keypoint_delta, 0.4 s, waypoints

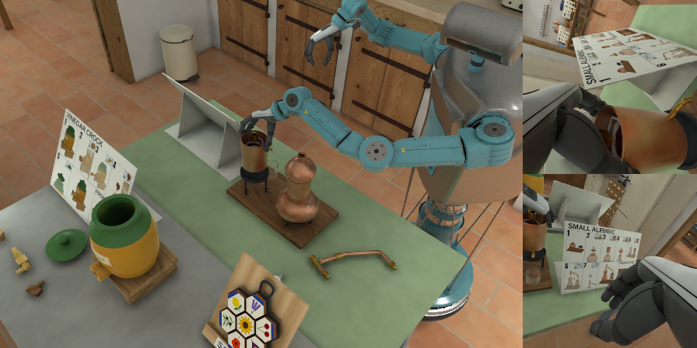R 209 834 1410, -2 96 -26, -100 -1 5, 28, tips 15 25 124, 22 69 125, 4 68 125. L -18 943 1101, -31 90 -32, 73 1 -68, 85, tips 16 2 125, 21 -100 126, 5 -96 126. Base. Camera 1184, 0 71 71, 100 0 0

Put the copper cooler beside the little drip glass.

R500500499505499501496499501t500500500m500500500 L500507501489501511511501490t499476501i498510502m499511499 B500500500
